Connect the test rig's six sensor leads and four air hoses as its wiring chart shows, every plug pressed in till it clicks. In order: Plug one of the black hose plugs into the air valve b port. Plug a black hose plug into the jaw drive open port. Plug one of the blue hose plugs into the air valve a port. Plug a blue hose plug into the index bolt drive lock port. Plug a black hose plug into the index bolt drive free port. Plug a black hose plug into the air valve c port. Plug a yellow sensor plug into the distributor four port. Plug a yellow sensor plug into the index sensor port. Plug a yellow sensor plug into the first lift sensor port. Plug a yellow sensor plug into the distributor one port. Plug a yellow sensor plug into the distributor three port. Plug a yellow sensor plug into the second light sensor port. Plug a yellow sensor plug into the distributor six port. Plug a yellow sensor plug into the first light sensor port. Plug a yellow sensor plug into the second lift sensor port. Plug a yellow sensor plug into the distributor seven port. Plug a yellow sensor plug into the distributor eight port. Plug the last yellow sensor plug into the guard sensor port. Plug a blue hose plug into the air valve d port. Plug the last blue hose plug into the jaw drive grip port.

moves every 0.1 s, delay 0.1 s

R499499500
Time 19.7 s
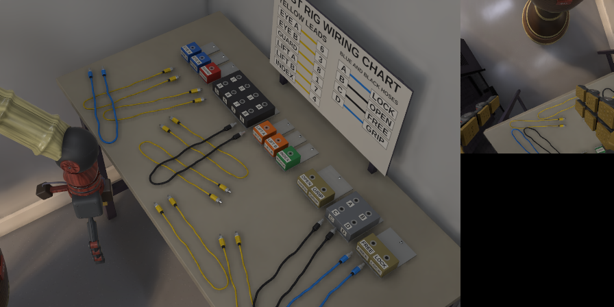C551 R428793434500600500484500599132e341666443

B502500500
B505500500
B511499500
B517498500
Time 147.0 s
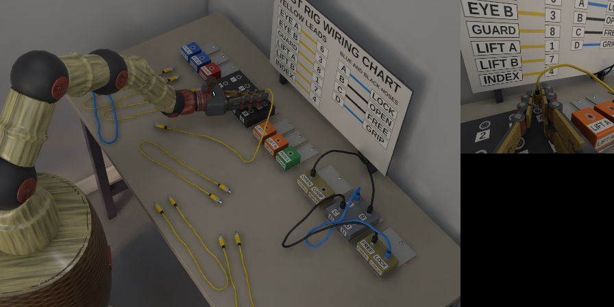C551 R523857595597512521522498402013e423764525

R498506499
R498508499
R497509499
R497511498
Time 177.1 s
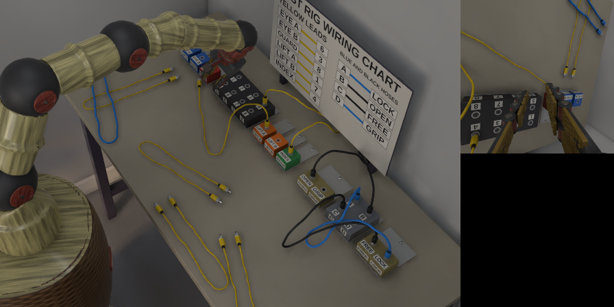C551 R486841601472590533434457562033e440730510

R486508525497476485500
R485509526498476484500
R485510527498477484500
R484511528499478485500
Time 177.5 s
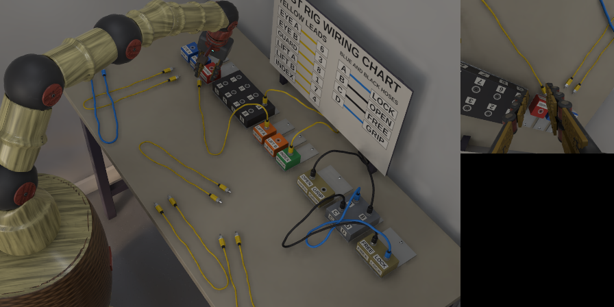C551 R481846613483596521409477534033e435734520

R484514528499479486500
R487518523499482488500
R490520516499486491500
R494519507500491494500
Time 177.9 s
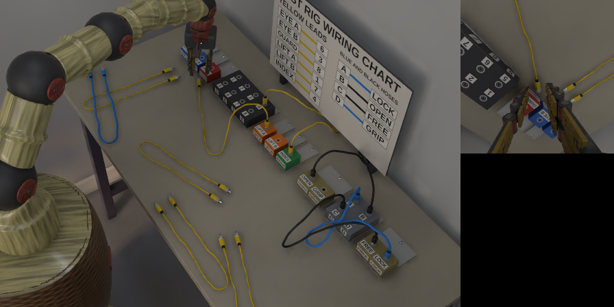C551 R475853624496599514400495506033e428741530

R498515501501495496500
R500507498
R499501498
hold
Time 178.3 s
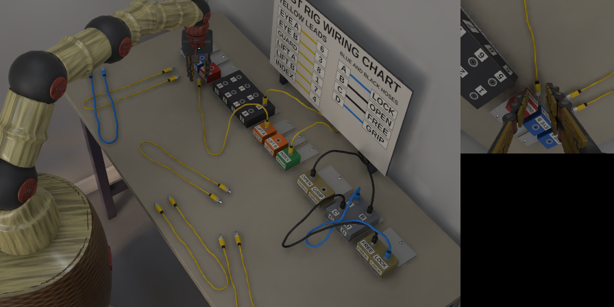C551 R475859625500599514400500500033e427745532

R498498499500500499500
hold
hold
hold
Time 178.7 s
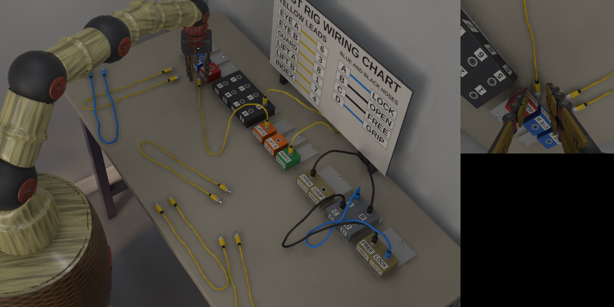C551 R474859625500599514400500500033e426745532

hold
R500497498
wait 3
R499498498500500500485
hold
hold
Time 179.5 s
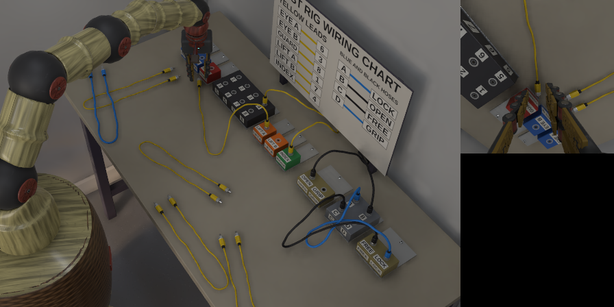C551 R475859625500599514400500500033e427745532

hold
hold
hold
R499499499
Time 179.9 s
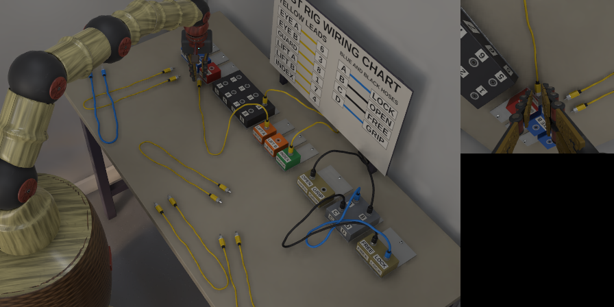C551 R475859625500599514400500500018e427745532

R498502499
R498506498
R499509498500499500500
R499510498
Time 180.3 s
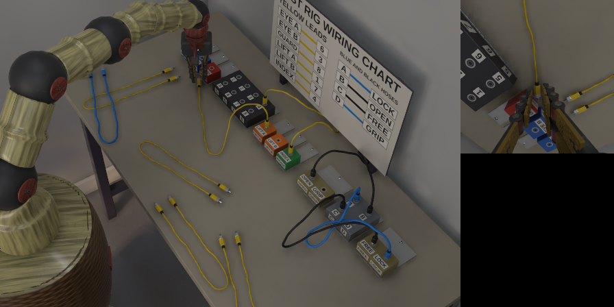C551 R474862625500599514400500500018e427746532

R499510498
R499510498499500500500e504512508
R499510498e505513508
R499507499e504513506
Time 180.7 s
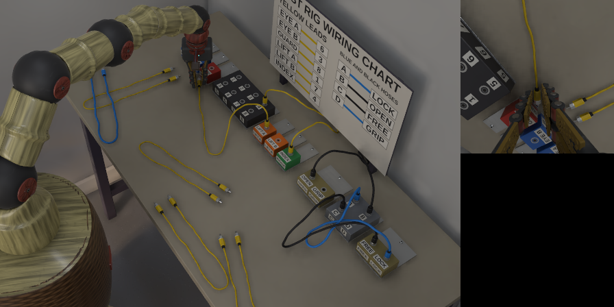C551 R474867625500599513400500499018e428749534

R498508498e502514505
R499503499501500500500e503510503
R499501499
R499501498
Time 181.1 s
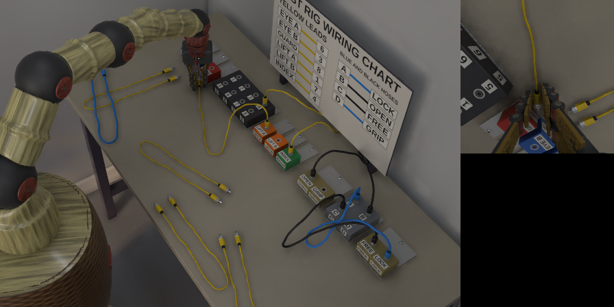C551 R474870625499599513400500499018e428751535

hold
hold
hold
R499500498500500500482
hold
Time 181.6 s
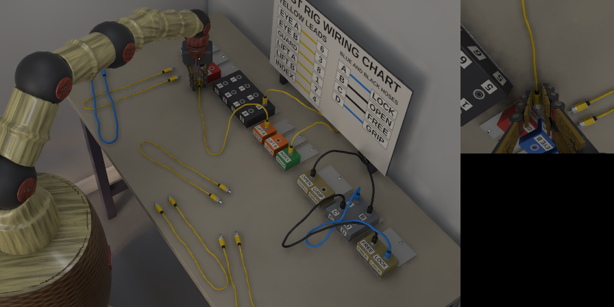C551 R474870625499599513400499499018e428751535

hold
hold
hold
hold
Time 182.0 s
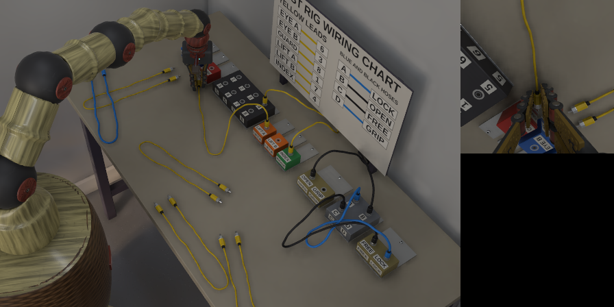C551 R474870625499599513400499499014e428751535

hold
hold
R499497498
R499493498
R499488499
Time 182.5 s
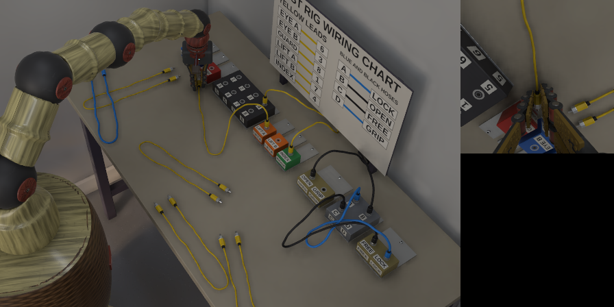C551 R474870625499599513400499499013e428751535

R499483499
R499482499
R499484498
R499489498
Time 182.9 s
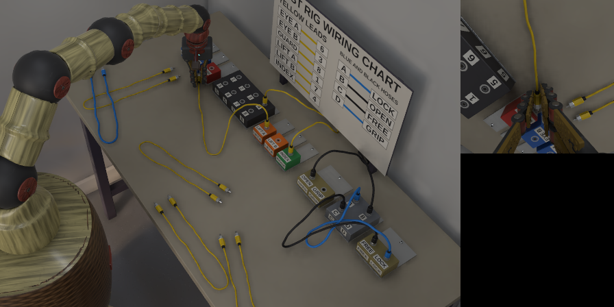C551 R474865625500599514400500499013e428747534

hold
hold
hold
hold
